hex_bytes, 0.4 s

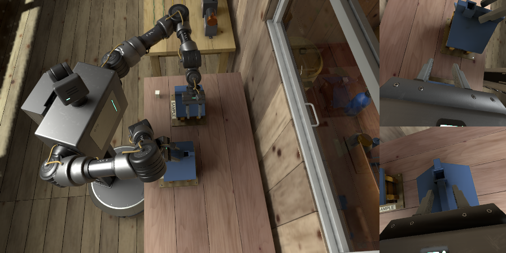R -50 1239 463, 59 81 5, 8 0 -100, 47. L 33 1222 667, 3 82 -57, -100 -1 -7, 47. Base. Camera 1428, 1 90 44, 100 -1 0

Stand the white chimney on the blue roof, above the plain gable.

9029005CA85D7FC77F93A7547D64CD7F77E781E91F800800800
